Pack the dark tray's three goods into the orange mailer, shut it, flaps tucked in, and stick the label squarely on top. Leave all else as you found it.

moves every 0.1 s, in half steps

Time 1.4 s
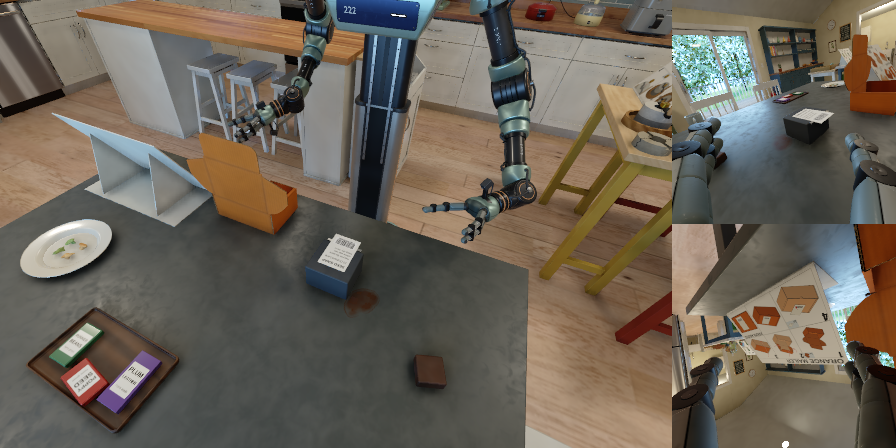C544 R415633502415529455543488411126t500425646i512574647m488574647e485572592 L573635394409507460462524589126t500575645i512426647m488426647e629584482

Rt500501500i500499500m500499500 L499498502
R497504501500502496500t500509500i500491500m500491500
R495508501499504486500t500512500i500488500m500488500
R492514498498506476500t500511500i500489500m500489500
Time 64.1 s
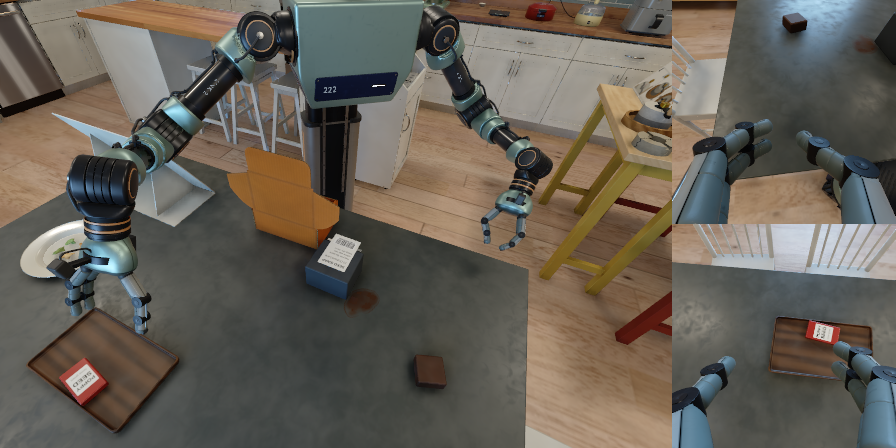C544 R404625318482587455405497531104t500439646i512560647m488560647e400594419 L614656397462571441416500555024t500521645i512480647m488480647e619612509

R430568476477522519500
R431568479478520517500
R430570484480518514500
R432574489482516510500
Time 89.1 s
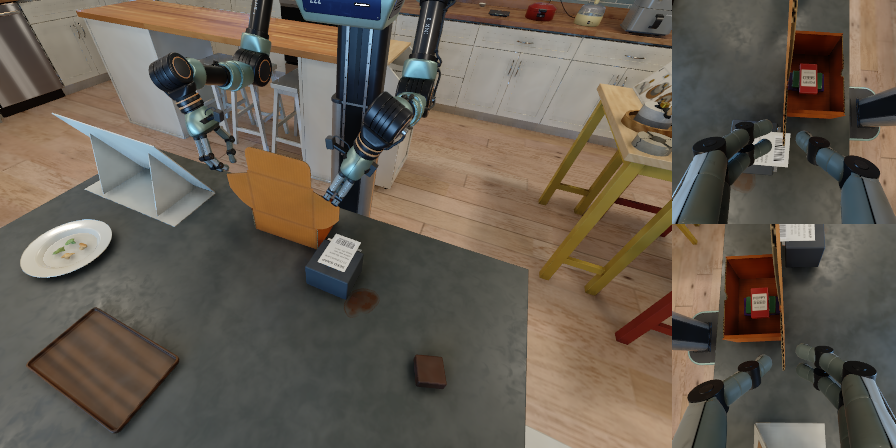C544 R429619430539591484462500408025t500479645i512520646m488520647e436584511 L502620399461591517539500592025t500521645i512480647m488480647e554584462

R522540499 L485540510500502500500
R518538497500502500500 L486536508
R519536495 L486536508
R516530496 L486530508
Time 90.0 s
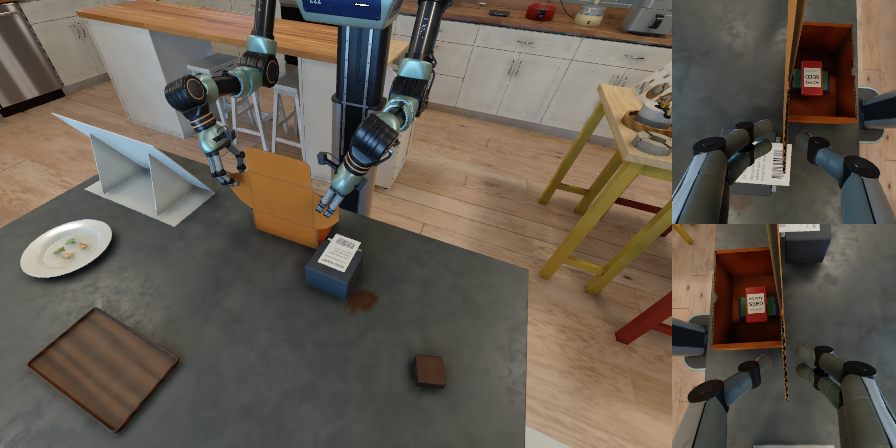C544 R434629428539591483461500408024t500479645i512520646m488520647e441585512 L498629401461591517539500592023t500521645i512480647m488480647e551584465

R501498503t500504500m500494500 Lt500495500
Rt500504500i500495500m500494500 Lt500495500i500506499m500506499
Rt500504500i500495500m500494500 Lt500495500i500506500m500506500
Rt500504500i500495500m500494500 Lt500495500i500505500m500505500
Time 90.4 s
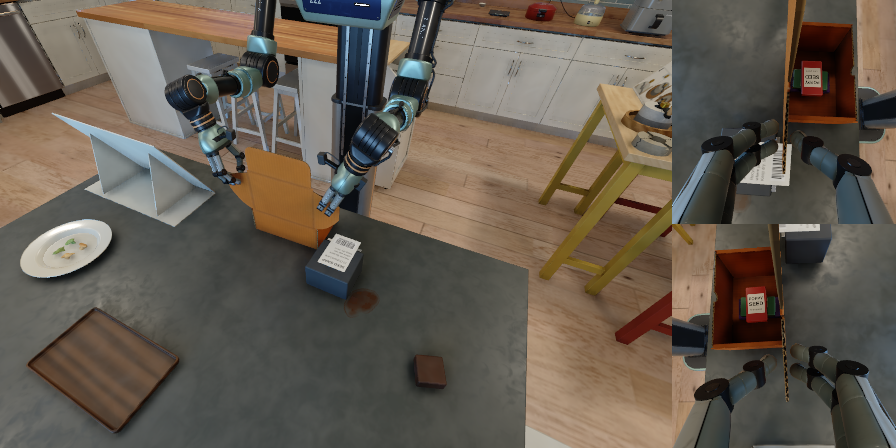C544 R434629429539591483461500408012t500484645i512514647m488512647e441585512 L498630401461591517539500592010t500514645i512488647m488488647e551584465

Rt500504500i500495500m500494500 Lt500495500i500505500m500505500
Rt500504500i500495500m500494499 Lt500495500i500506500m500506500
Rt500504500i500495500m500494499 Lt500495500i500505500m500505500
Rt500504500i500495500m500500499 Lt500496498i500503498m500503498
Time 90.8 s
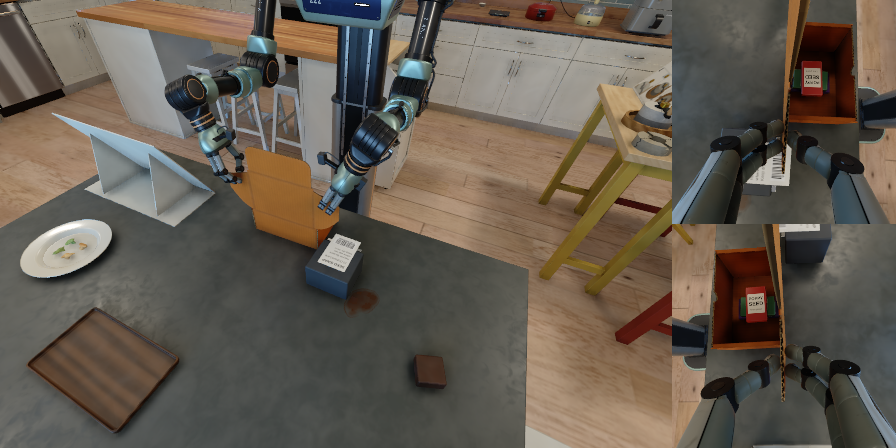C544 R434629429539591483461500408002t500489645i512508647m488507647e441585512 L498629401461591517539500592000t500510646i512493647m488493647e551584465

Rt500500501i500498500m500499500 Lt500487493i500510495m500510495
Rt500509496i500493497m500492497 Lt500478487i500516491m500517491
Rt500518490i500486492m500484492 Lt500476486i500518490m500518490
Rt500524485i500481489m500479489 Li500519490m500519490
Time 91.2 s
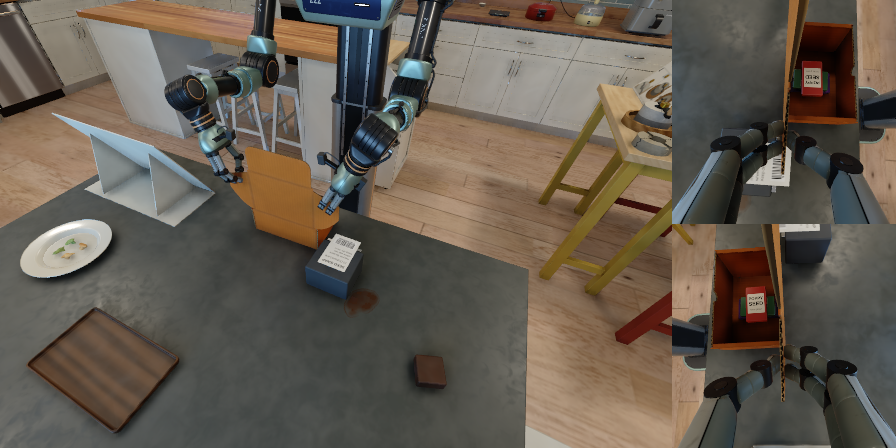C544 R434629429539591483461500408000t500491645i512506646m488505646e441585512 L498630401461591517539500592000t500508644i512494646m488494646e551585465

Ri500482490
hold
Ri500482491
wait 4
R501496503
hold
hold
hold
R502496508504514498500 L503496507504486500500
R504498512509528496500 L506496513508472498500
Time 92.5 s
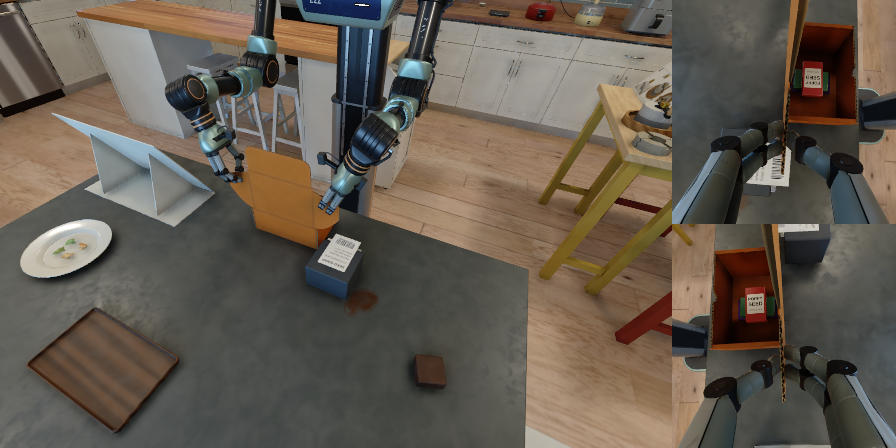C544 R434629429539590483457501410000t500491644i512506646m488505646e442586513 L498629401461590516536499593000t500508645i512494646m488494646e551585465

R505498515510534495500 L506498518512466496500
R508498514510534492500 L504498516514466497500
R509498512510534492500 L502498515513466498500
R508498510510534492500 L500498516512466500500
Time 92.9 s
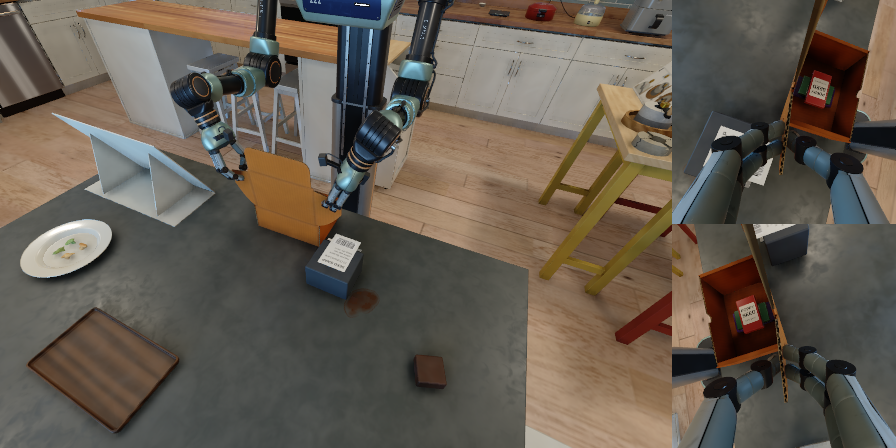C544 R435629432538590480436510423000t500491644i512505646m488506646e443587516 L499629404459590514511490599000t500508645i512495646m488493646e553586469

R511498509509534489500 L499498518513466501500i500517491
R514498508507534488500 L497496517514464504500
R515496507506532487500 L494496517513464506500
R516498508506532487500 L494498517511466505500
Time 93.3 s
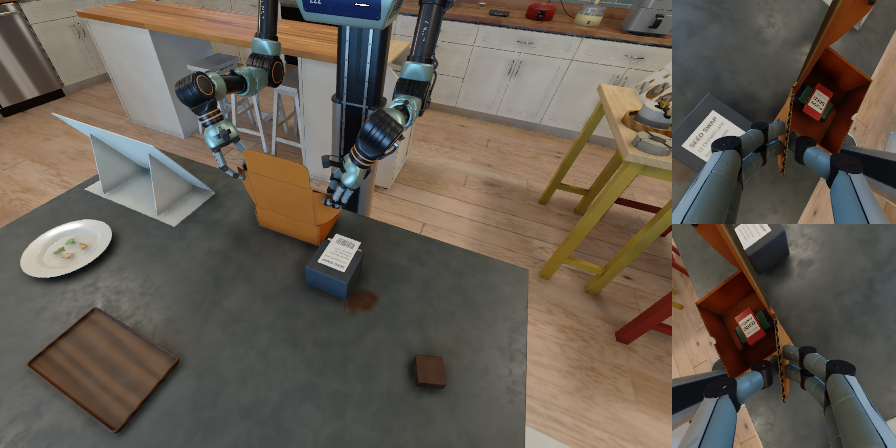C544 R437629433539589476421519442000t500491644i512505646m488506646e444588520 L499629407455589511485480597000t500508645i512494646m488493646e555588474

R517498506506534487500 L491498518513466506500
R519498504503534488500 L490498517512466507500
R519500504501532487500 L490500517512466507500
R520500502502532485500 L488500516511466509500
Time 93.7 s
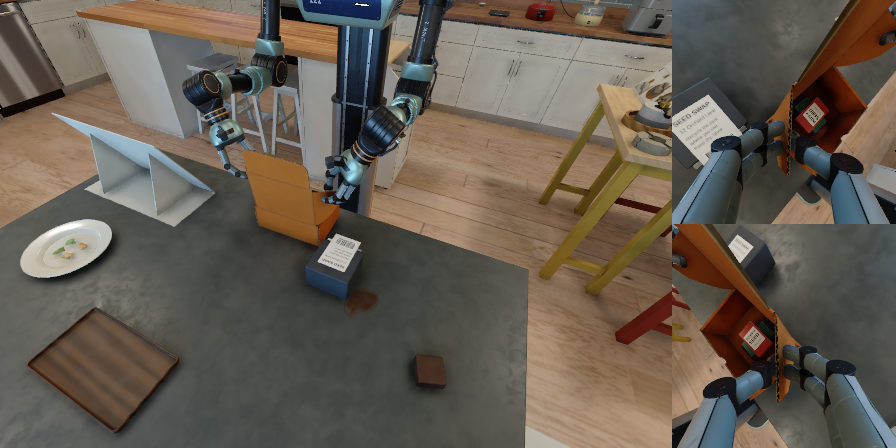C544 R439629434540586469411528464000t500491644i512505646m488505645e446590525 L498629410450586506462472588000t500508645i512494646m488494645e557590479

R520500502500534484500 L488500516512466512500
R521500501499534486500 L486500515510466511500
R521500501499534486500 L486500515510466511500
R522500499498534485500t500525486i500483491m500482492 L485500514509466512500
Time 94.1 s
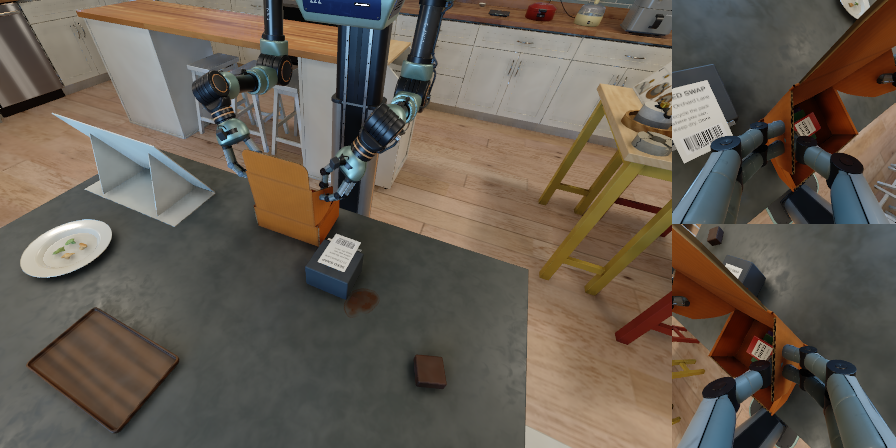C544 R442629434538583460408537488000t500490645i512505646m488505645e450591531 L495629413444583499443463574000t500509645i512494646m488494645e558591486

R520500498495534485500 L486502512508466514500t500475485m500517492
R521500496495534485500 L486502512506468513500
R522502499491530488500 L486502515503470514500
R523504505487524490500 L487504518498474515500
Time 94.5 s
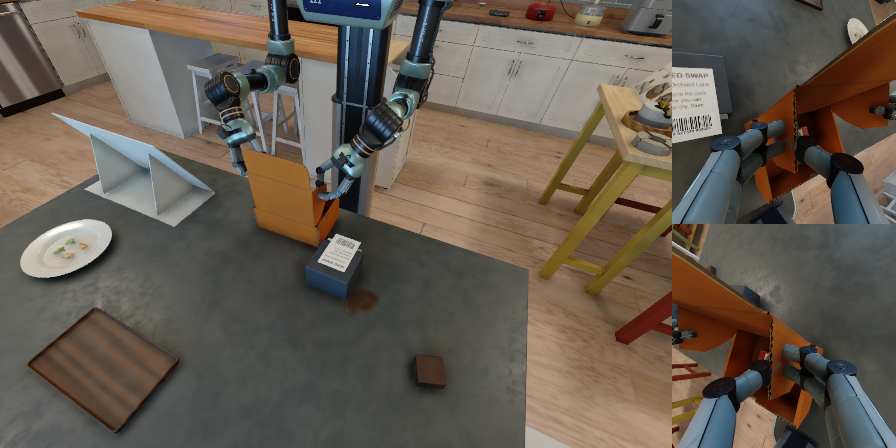C544 R445629434533579448411544509000t500488646i512506646m488505645e457591537 L493629414440579487430456556000t500510646i512494646m488494645e558591495

R524510514478514498500 L494510525485486517500
R523516523468504506500 L502516532474498519500
R523522528464498509500 L504522535469502521500
R521524527463496508500 L504524535467502520500
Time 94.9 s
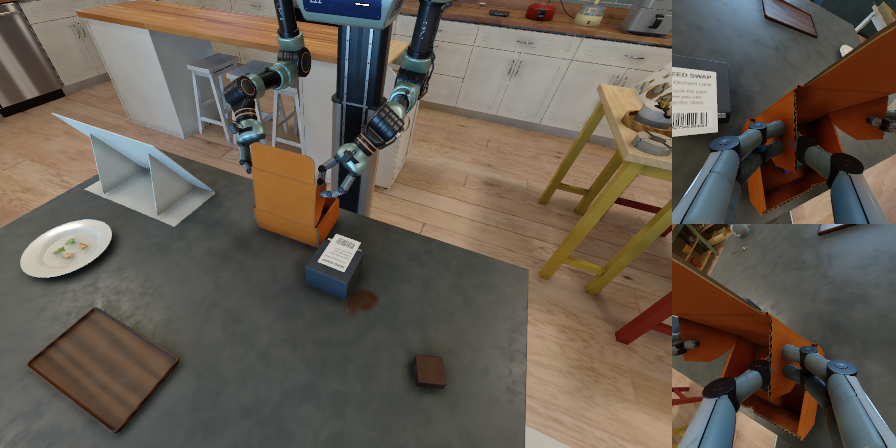C544 R448632438525569432409541508000t500488646i512506646m488506646e465590551 L495632419434568470431459559000t500510646i512493646m488493645e562590511

R520528524463496508500 L502528532467504520500
R517530522466496510500t500527484m500481492 L502530527469504516500
R510528518475496518500 L506528520471504506500
R504524516484494523500 L510522515474506496500
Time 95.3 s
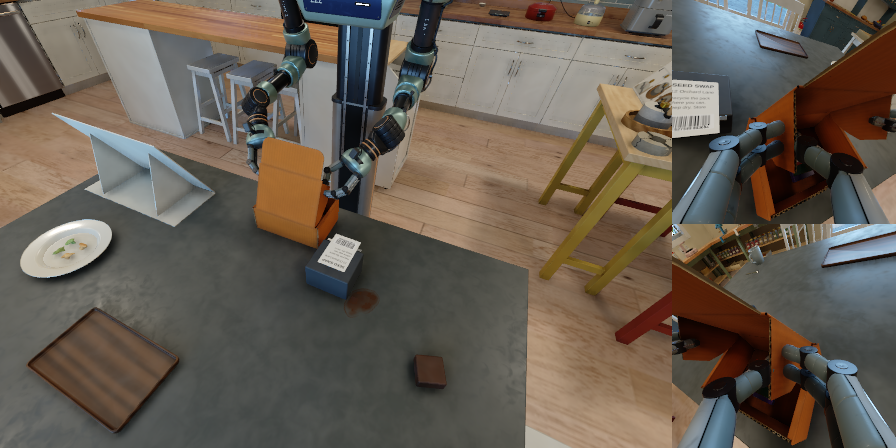C544 R450636444518554418404529499000t500489646i512505646m488506646e470586562 L497636424429554454433470568000t500510646i512493646m488493645e566587523

R502516508492494514500 L505514508484506495500t500473484m500517493
Rt500527484i500484493
hold
hold
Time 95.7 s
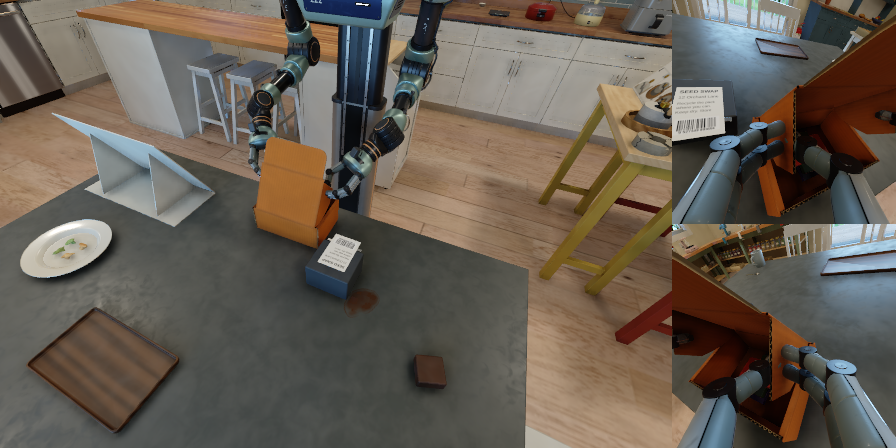C544 R450637445515552416403523497000t500489646i512505645m488505646e472586564 L498638425430552451434477571000t500509646i512494645m488494645e567586524

L498500499500500500500
hold
hold
hold
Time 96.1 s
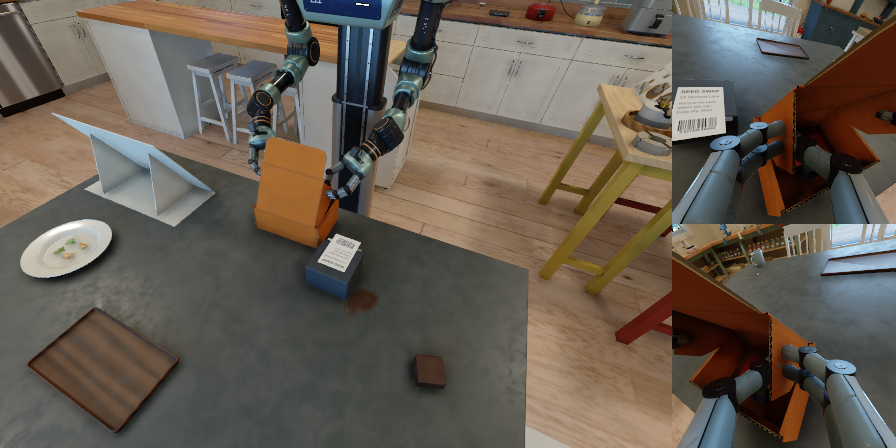C544 R450637445515552416403523497000t500489646i512505646m488505646e471586564 L498638425430552451433477571000t500509646i512494645m488494645e566586525

L500500500500500500500t500474483i500517492
hold
L498500499
hold
L500500500500500500500
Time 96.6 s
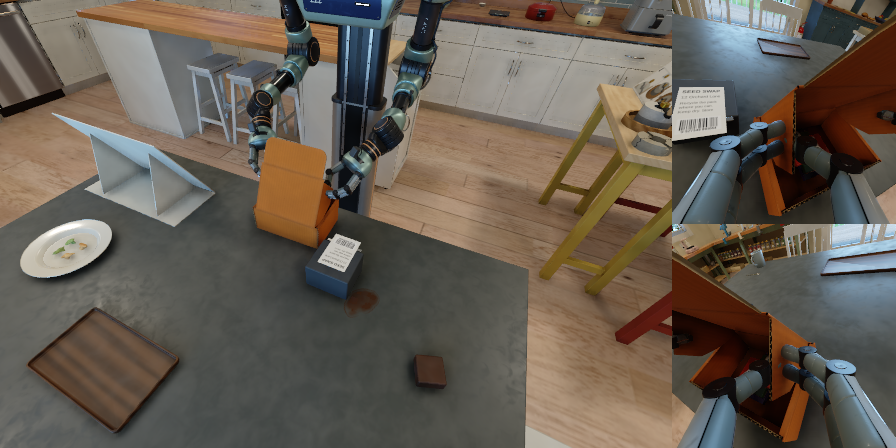C544 R450637445515552416403523497000t500489646i512505646m488505646e471586564 L498638425431553450433478570000t500509645i512494646m488494645e566586525

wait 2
Rt500528483i500486493m500483492
Rt500526484i500487494m500485493 Lt500478487i500513494m500513495
Rt500521488i500491496m500489495 Lt500491496i500505498m500505498
Rt500517491i500494498m500492497 Lt500501500i500499500m500499500
Rt500515492i500496498m500494498 Lt500502500i500498500m500498500
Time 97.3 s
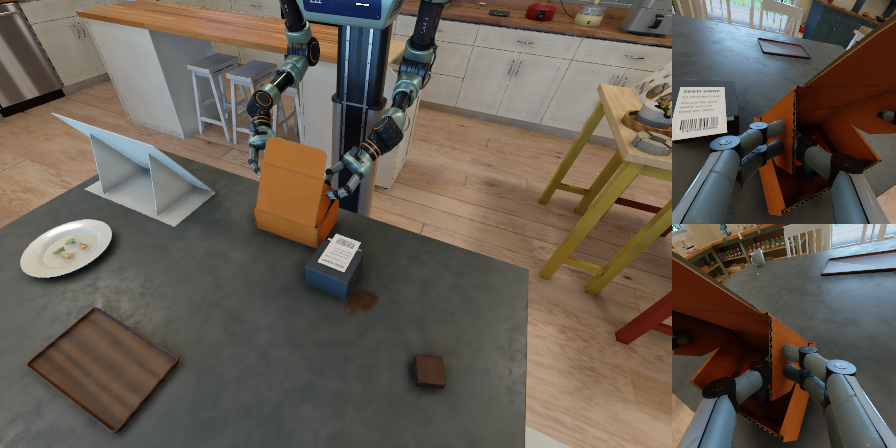C544 R450637445515552416403523497000t500489646i512505646m488505646e471586564 L498638425431553450432478570000t500511646i512493646m488493645e566585525

Rt500513493i500498499m500495499 Lt500503500i500497500m500497500
Rt500512494m500496499 Lt500503499i500496500m500496500
Rt500511495i500499500m500497500 Lt500511499i500487500m500487500
Rt500510496 Lt500512500i500485501m500485501
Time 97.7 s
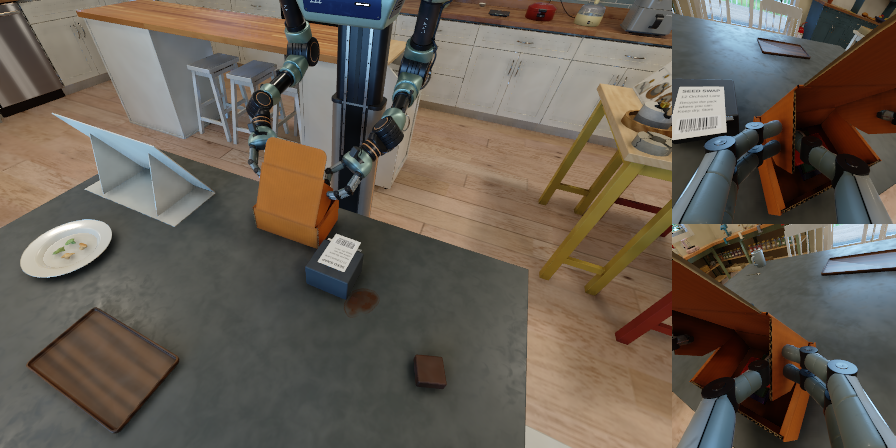C544 R450637445516552416403524496000t500488646i512506646m488505646e471586564 L498638425431553450433478570010t500516645i512488646m488488645e566585525

Rt500509496i500499500 Li500488501m500488501
Rm500498500
hold
Rt500509496
Ri500500501 L500500500
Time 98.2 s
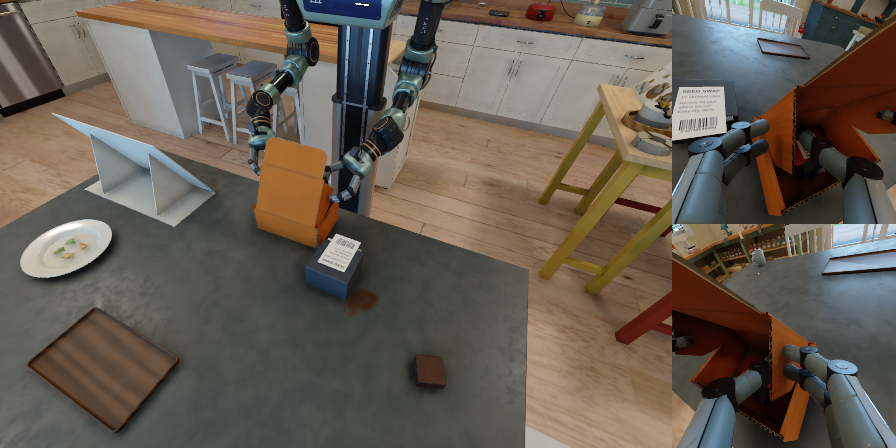C544 R450637445516552416403524496001t500488646i512506646m488506646e471586564 L498638425431553450433478570031t500525646i512477647m488476646e566586525

Rt500508497 L505510515502504501500
L512524535503506502500
Ri500499500 L520530547
L531528549499504502500t500496500i500503500m500503500
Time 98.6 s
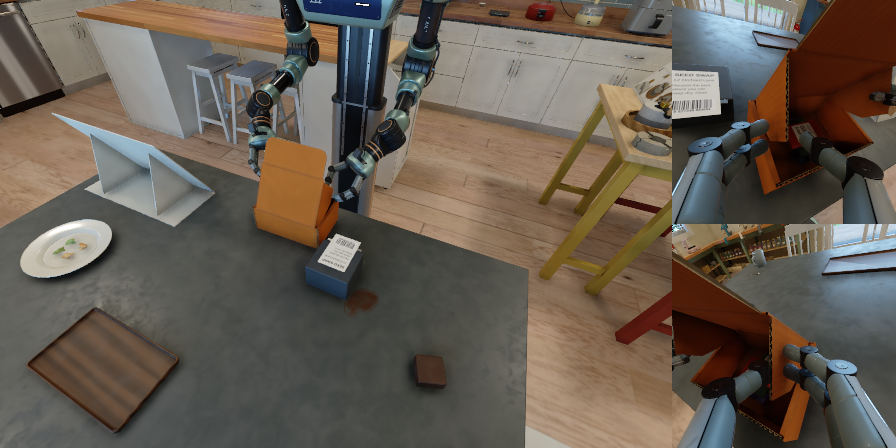C544 R450637445516552416403524496001t500488646i512507647m488506646e471586564 L501642433429552453435476572031t500525646i512477647m488476646e569584528

L550504530497508501500t500497499i500502500m500501500
L564478506493514500500t500497500i500502500m500502500
L545460492487522499500t500497500i500502500
L513456489482528499500t500495499i500504499m500504499
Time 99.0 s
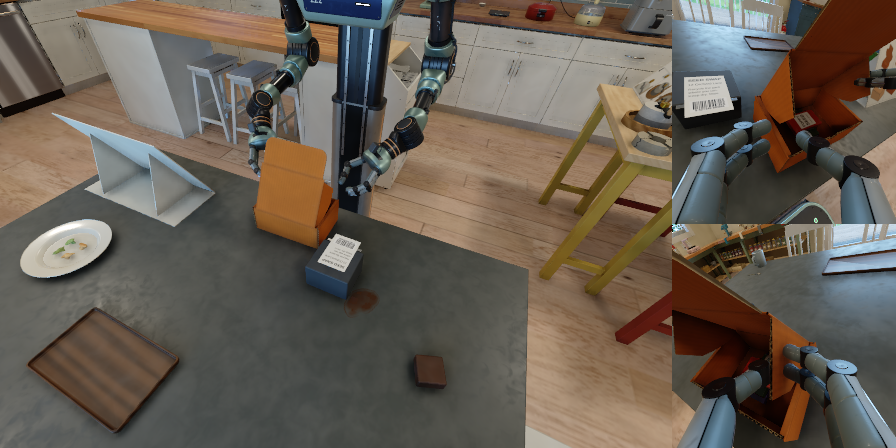C544 R450637445516552416403524496001t500488646i512507647m488506646e471586564 L511638435424550459444482581025t500521645i512479647m488478646e585581527

L492456490479530499500t500499500i500501500m500501500
L486456492479532499500t500502500
L489454491479534499500
L492456490480534498500
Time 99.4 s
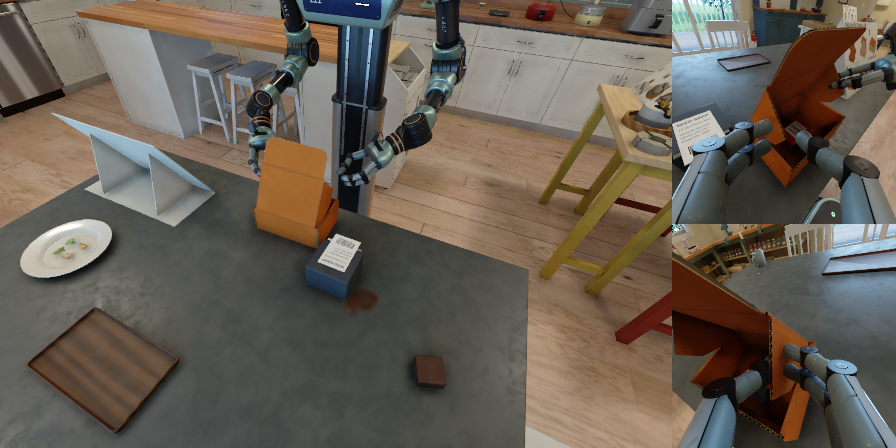C544 R450637445516552416403524496001t500488646i512507647m488506646e471586564 L509628433416545471466496594024t500521645i512480646m488479646e591582520

L489458491480532498500
L489456491479532499500
L489456491479532499500
L489456491479532499500
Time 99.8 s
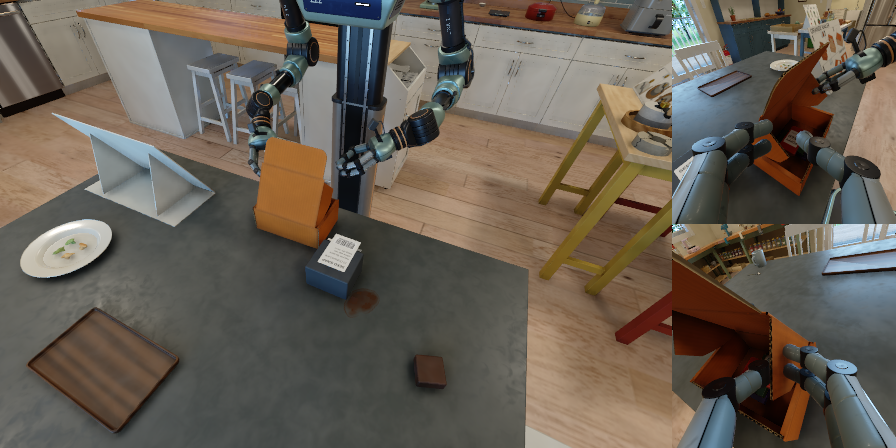C544 R450637445516552416403524496001t500488646i512507647m488506646e471586564 L507619432411543485489511599025t500522645i512480646m488479646e595583511

L489454491479532499500
L489454491480532498500
L487454490480532498500
L486456492481532500500
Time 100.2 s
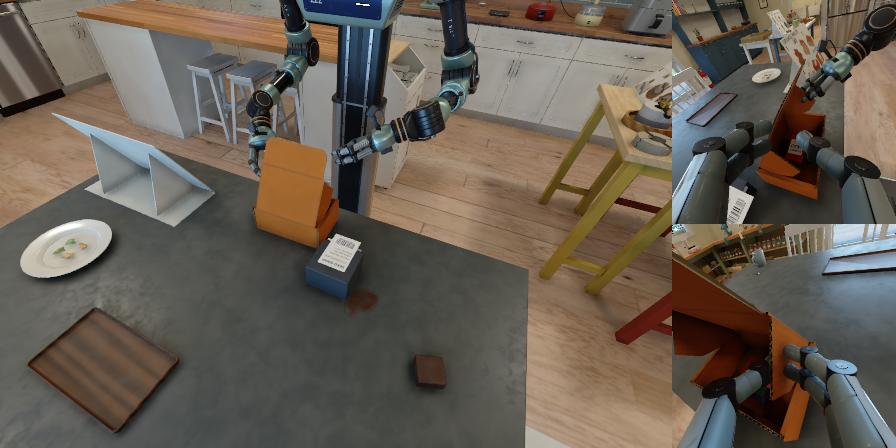C544 R450637445516552416403524496001t500488646i512507647m488506646e471586564 L504609430410543500512525596025t500522645i512480646m488479646e596584500

L488458493481532500500
L488456493479534499500
L484462492482530499500
L477472495485524498500
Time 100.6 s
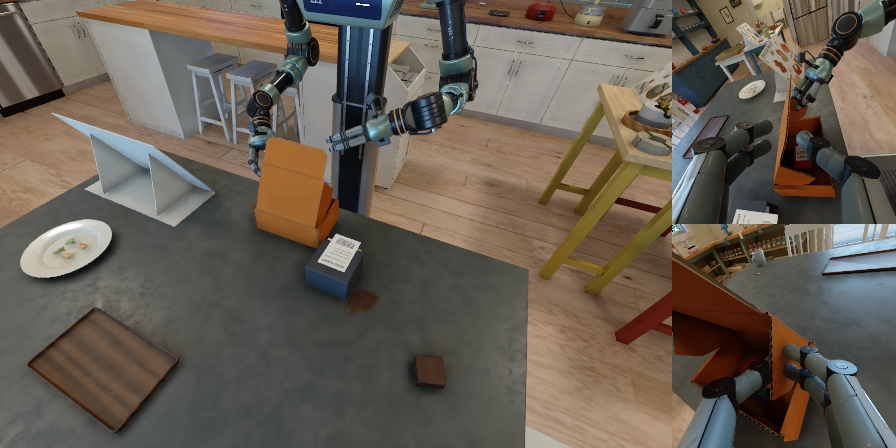C544 R450637445516552416403524496001t500488646i512507647m488506646e471586564 L502601429411544513532537587025t500522645i512480646m488479646e592586490

L466492503491516499500
L453512509
L446522512
L446526512
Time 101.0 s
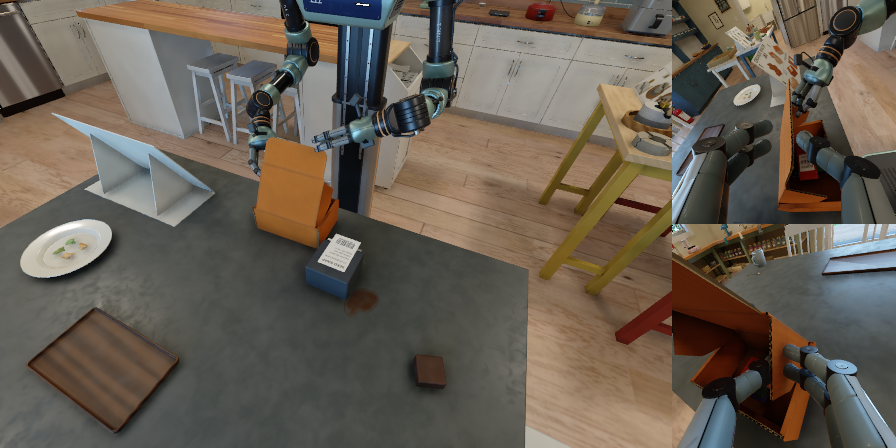C544 R450637445516552416403524496001t500488646i512507647m488506646e471586564 L492604430412545518538540584025t500522645i512480646m488479646e578590490

L446526512498500499500
L447526510
L454522510
L460520508
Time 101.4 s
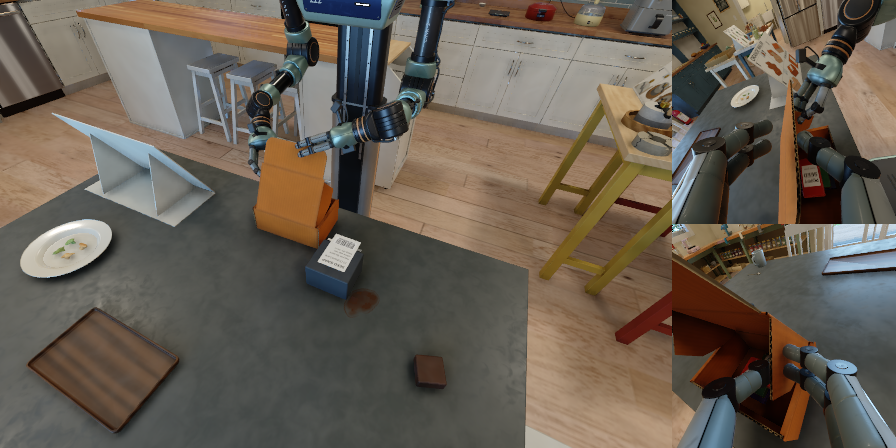C544 R450637445516552416403524496001t500488646i512507647m488506646e471586564 L481609432413545518538541583025t500522645i512480646m488479646e563591495

L475514506
L491504504
hold
Lt500497500i500503500m500502500
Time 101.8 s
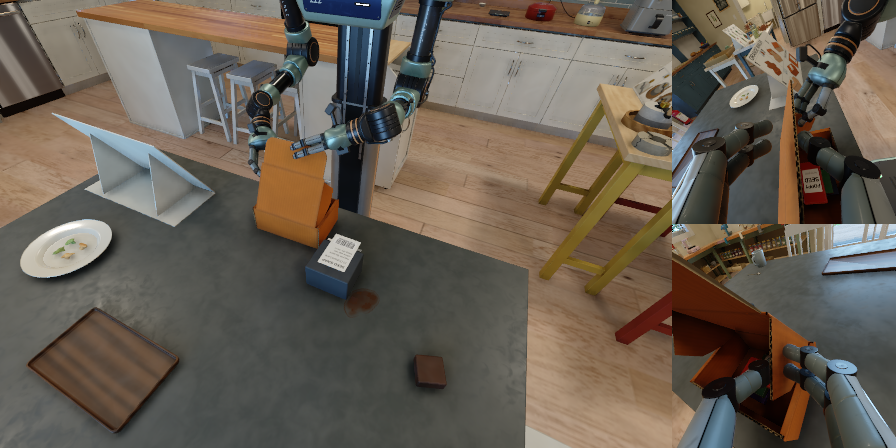C544 R450637445516552416403524496001t500488646i512507647m488506646e471586564 L478610433413545518538541583025t500522645i512480646m488479646e559591496

Lt500495500i500505500m500504500
hold
Lt500495500i500505500m500504500
Lt500501500i500505500m500504500
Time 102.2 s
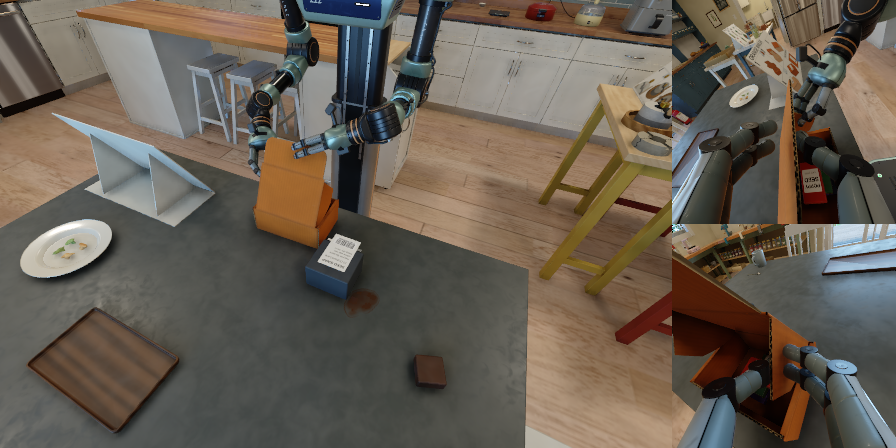C544 R450637445516552416403524496001t500488646i512507647m488506646e471586564 L479610433413545518538540583015t500517646i512486647m488484646e559591496

Lt500501500i500505500m500504500
Li500505500m500504500
Li500505500m500504500
Li500505500m500504500
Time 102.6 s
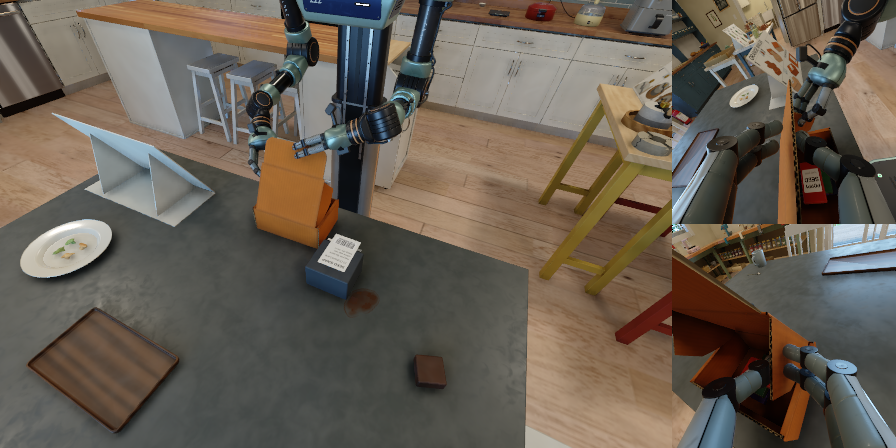C544 R450637445516552416403524496001t500488646i512507647m488506646e471586564 L479610433413545518538541583012t500518646i512491647m488488646e559591496

Li500505500m500504500
Li500504500m500504500
Lm500504500
Lm500504500
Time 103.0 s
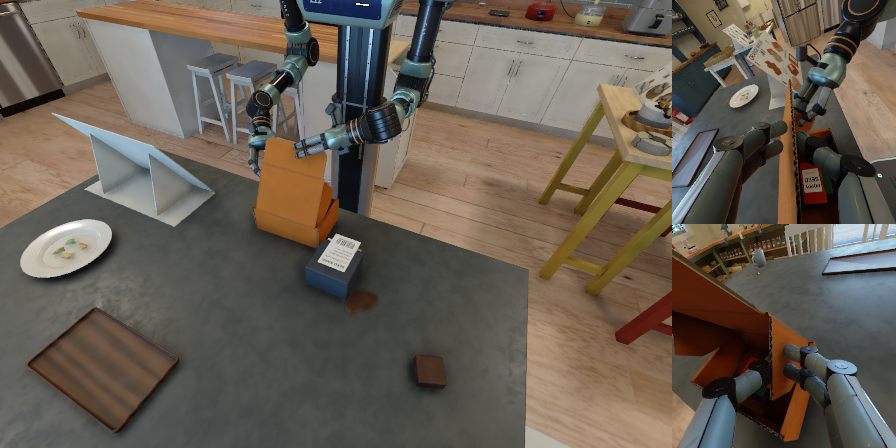C544 R450637445516552416403524496001t500488646i512507647m488506646e471586564 L479610433413545518538541583007t500518645i512496647m488493646e559591496

Lt500498500i500501500m500501500
Lt500494499i500504499m500502499
Lt500495500i500501500m500502500
Lt500499500i500501500m500501500
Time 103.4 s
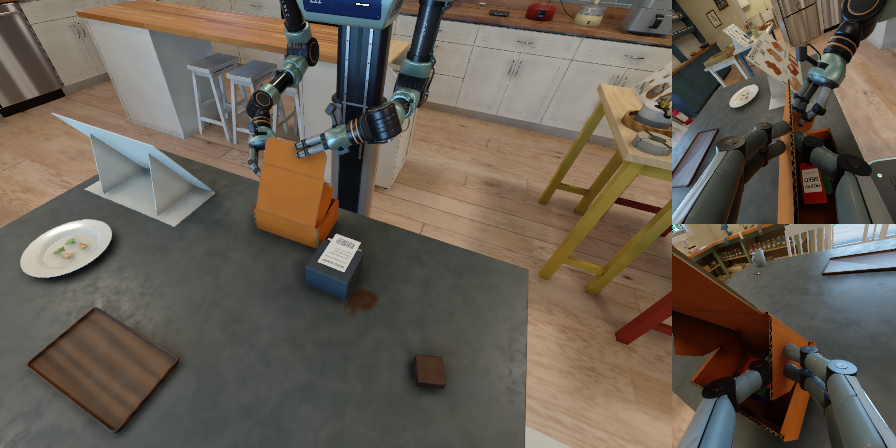C544 R450637445516552416403524496001t500488646i512507647m488506646e471586564 L479610433413545518538540583002t500515646i512497647m488495646e559591496

Lt500497498i500503498m500502499
Lt500496498m500502499
Lt500495498i500505498m500504499
Li500504499
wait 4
L501500498
L499500497
hold
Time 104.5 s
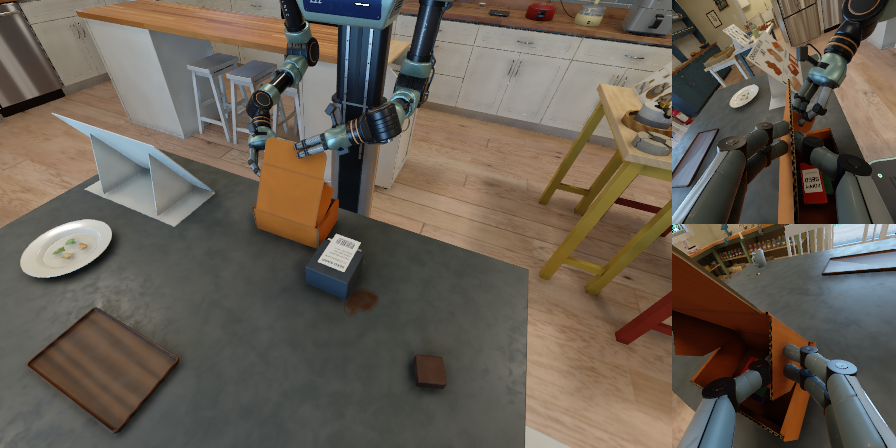C544 R450637445516552416403524496001t500488646i512507647m488506646e471586564 L478610433413545518538540583000t500515645i512498646m488498646e559591496

hold
hold
Rt500514493i500495498m500494498 L502500501497500501500t500489496i500508496m500506497
Rt500523487i500488494m500487494 L506502506487498506500t500481491i500514492m500512493
Rt500528483i500484492m500483492 L511504513475496511500t500476487i500519489m500517490
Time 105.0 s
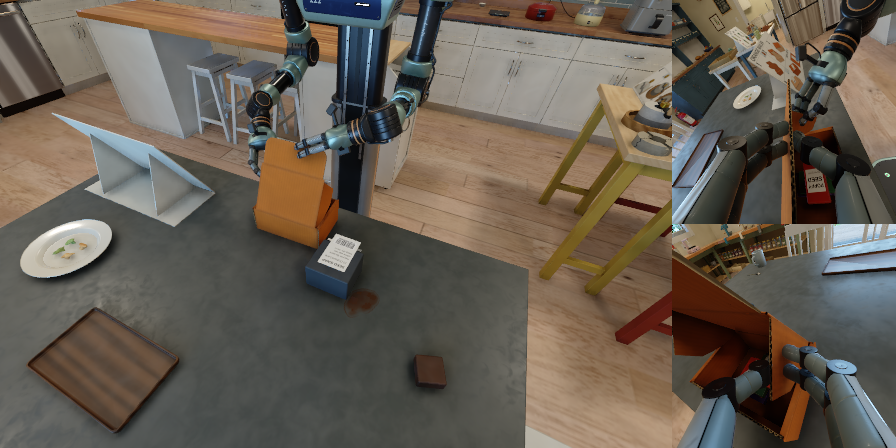C544 R450638445516552416403524496000t500489645i512505646m488505646e471586564 L479611433411544514536547581000t500513645i512499646m488499645e560591497

Rm500483492 L514508520468498514500
L514510520466500514500t500477488i500520489
L514512520466500514500
Ri500486493 L512514519466500514500
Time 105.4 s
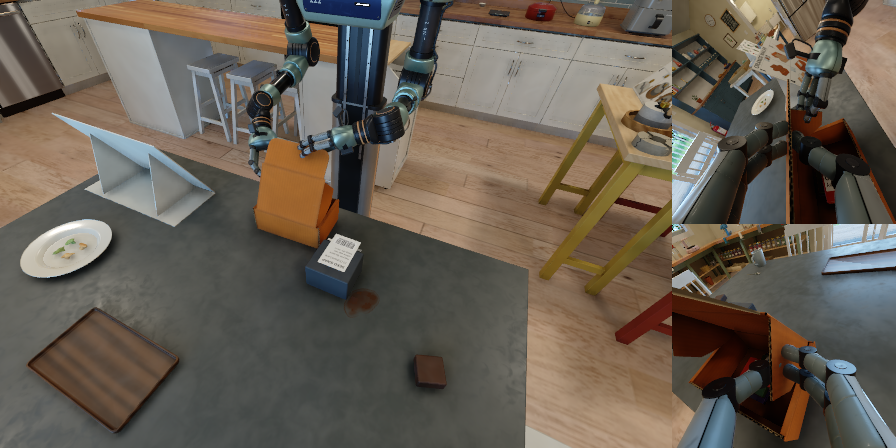C544 R450638445516552416403524496000t500489645i512505646m488505646e472586564 L481613437407536503529568567000t500513644i512498646m488499645e564590508

L512518519466500514500
L513520517467500513500
L511520516468500514500
L511522516466500514500
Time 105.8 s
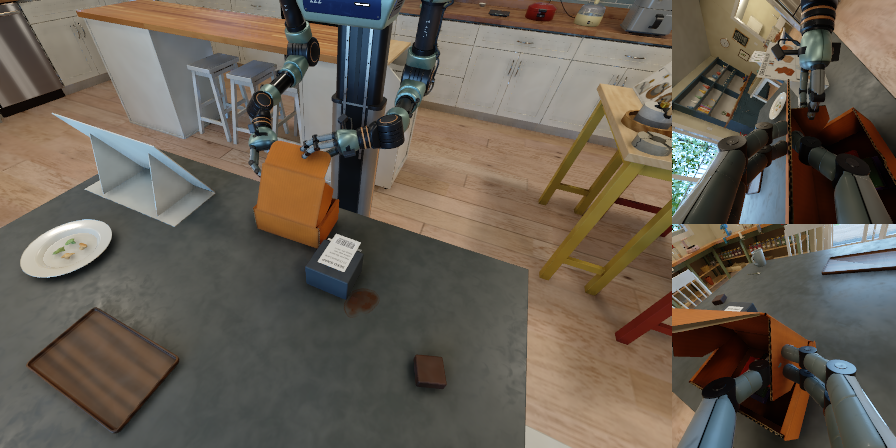C544 R450638445516552416403524496000t500489645i512505646m488505646e472586564 L482616440403526496521585548000t500512644i512498646m488499645e567589515

L511524513466500514500
L509524512467500513500
L510526511467500513500
L508522510472500511500
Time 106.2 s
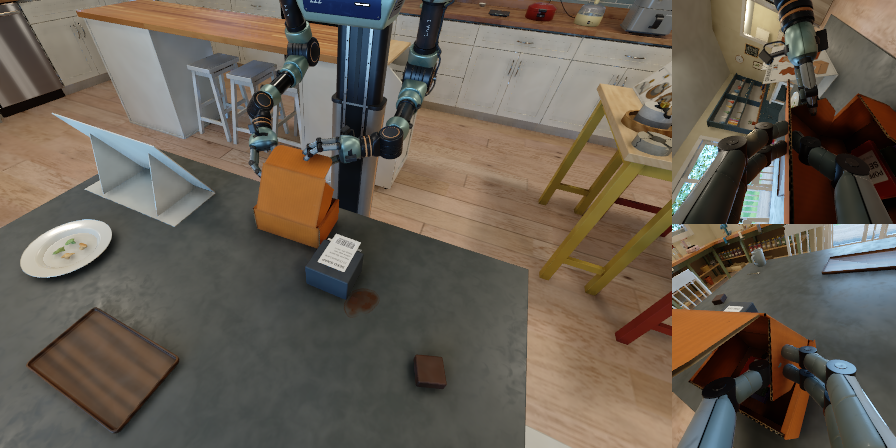C544 R450638445516552416403524496000t500489645i512505646m488505646e472586564 L483620443401514491511596526000t500512644i512498646m488498645e569588518

L508510507491500504500
L505498503510500495500
L504490498523500488500
L502486497530500485500
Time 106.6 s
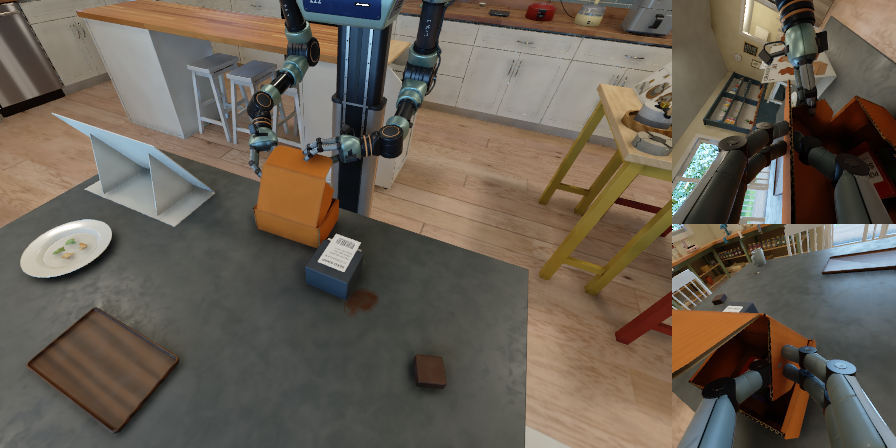C544 R450638445516552416403524496000t500489645i512505646m488505646e472586564 L483619442402518492514593534000t500512644i512499646m488498645e569588518

L501482494533500485500i500520488m500518489
L501482494533500485500
L502488497521500489500
L504496500
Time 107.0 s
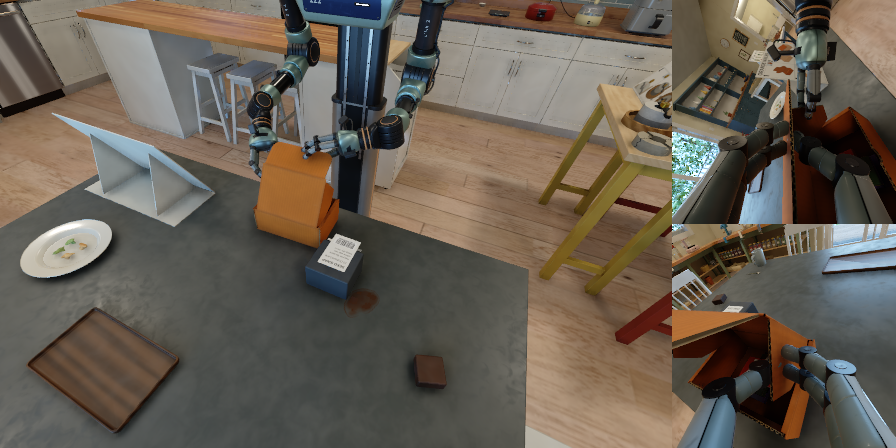C544 R450638445516552416403524496000t500489645i512505646m488505646e472586564 L482617441404527495522584550000t500513645i512499646m488498645e568588517

hold
hold
R502498501500500500500t500528483i500487494m500484493
hold
hold
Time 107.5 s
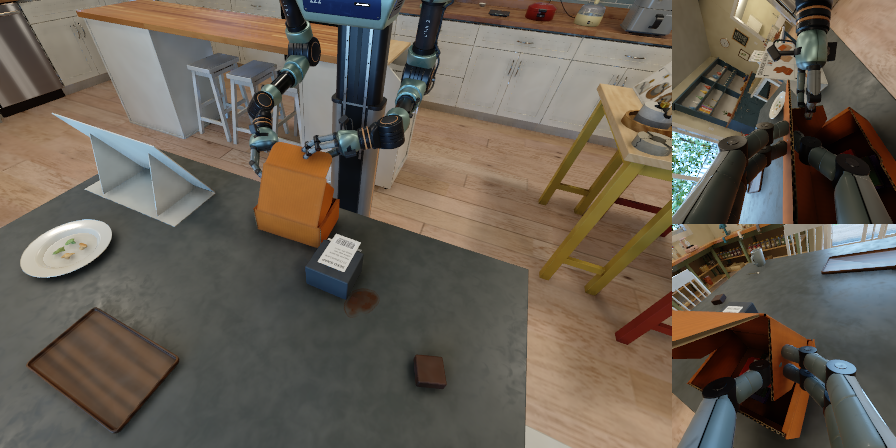C544 R451638445516553416403524497000t500489645i512505646m488505646e472586564 L482617441404527496522584550000t500513645i512499646m488498645e568588517

hold
R502498501500500500500
hold
hold
R499498502
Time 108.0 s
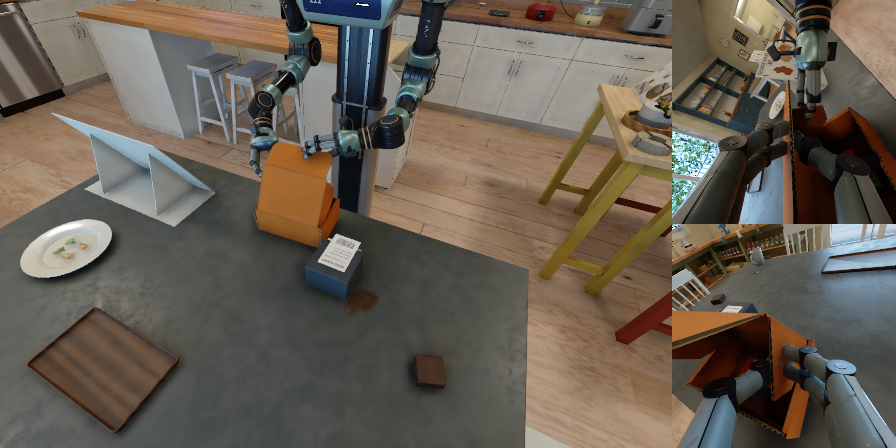C544 R451638444515553416403523497000t500489645i512505646m488506646e473585563 L483617441404527496522584550000t500513644i512499646m488498645e568588517

hold
R502498501500500500500
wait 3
Rt500518491i500492497m500489496
Rt500503499i500499500m500498500
Rt500499500i500501500m500501500
